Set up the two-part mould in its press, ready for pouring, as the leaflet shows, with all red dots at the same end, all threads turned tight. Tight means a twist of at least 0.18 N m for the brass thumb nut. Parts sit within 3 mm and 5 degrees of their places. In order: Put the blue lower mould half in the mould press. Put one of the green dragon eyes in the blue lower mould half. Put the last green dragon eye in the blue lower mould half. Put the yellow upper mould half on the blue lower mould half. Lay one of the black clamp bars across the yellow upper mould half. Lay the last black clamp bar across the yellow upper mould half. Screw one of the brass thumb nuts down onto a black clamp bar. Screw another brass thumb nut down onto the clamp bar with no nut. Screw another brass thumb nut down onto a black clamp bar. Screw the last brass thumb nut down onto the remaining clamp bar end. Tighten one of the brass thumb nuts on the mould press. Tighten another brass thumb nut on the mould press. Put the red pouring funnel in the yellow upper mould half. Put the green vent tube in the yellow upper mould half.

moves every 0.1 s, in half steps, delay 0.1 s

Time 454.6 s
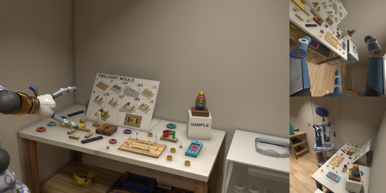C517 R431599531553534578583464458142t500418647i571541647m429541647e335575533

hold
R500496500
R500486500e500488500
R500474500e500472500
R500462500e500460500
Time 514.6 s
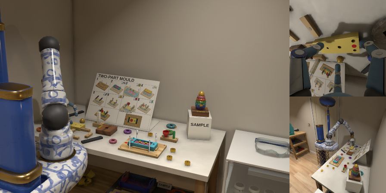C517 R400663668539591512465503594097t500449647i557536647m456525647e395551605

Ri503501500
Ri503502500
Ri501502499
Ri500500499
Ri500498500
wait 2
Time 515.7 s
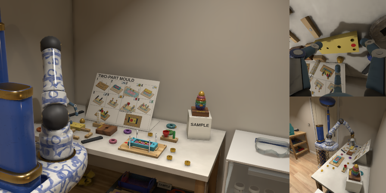C517 R399662668533594508469503595100t500448647i561536647m455526647e398551605

R493492506493518532500
R495496505494518534500
R497502503493516531500
R500504502494512526500
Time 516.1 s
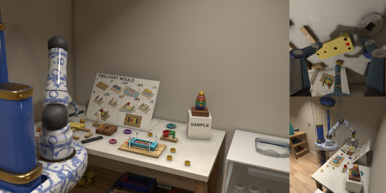C517 R397662669511599501480502598100t500448647i561536647m455526647e407550607

R500504500496508519500
R502502500499506513500
hold
hold
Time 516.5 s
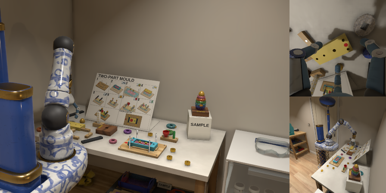C517 R396662669502600499485501599100t500448647i561536647m455526647e411551607

hold
R498500499i496497500m502499500
R498502499i491494500
R496504499500498502500i490494500
R496506499i490494500
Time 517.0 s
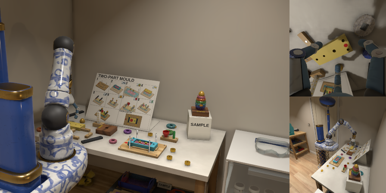C517 R396663669501600499484501599093t500448647i553531647m456525647e411551607

Ri490494500
R498504499500498500500i496497500
R498508499t500502500i496497500
R500512500t500499500i499499500m501499500
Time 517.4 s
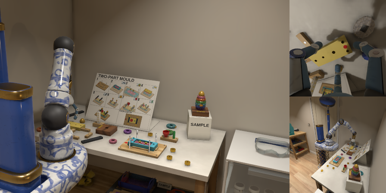C517 R395664668501600499483501599087t500448647i546526647m457525647e411551608

R500514500t500504500i493496500m506496500
R500516500t500502500i498499500m501500500
R500516500t500505500i495497500m504498500
R500516500t500501500i501501500m497502500
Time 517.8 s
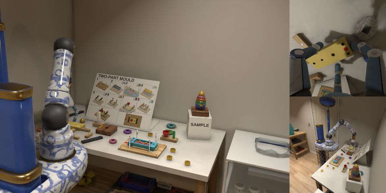C517 R395667669501600499483501599079t500451647i541524647m460523647e411553610

R500514500
R500512500t500499500
R502510500
R502506500
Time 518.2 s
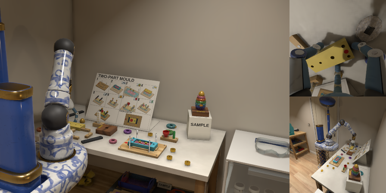C517 R395670669501600499483501599082t500451647i542524647m457525647e411554611

hold
R500500500
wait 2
Rt500506500i495497500m505497500
Rt500511500i490494500m510494500
Rt500512500i490494500m510494500
